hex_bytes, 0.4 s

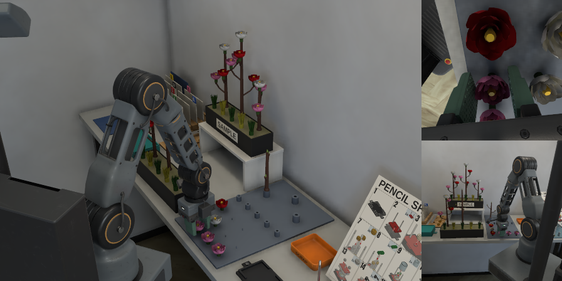R -71 985 1282, 0 100 0, 78 0 63, 39. Camera 1816, -2 48 88, 100 3 0

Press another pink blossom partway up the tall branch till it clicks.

800800800800800800B89
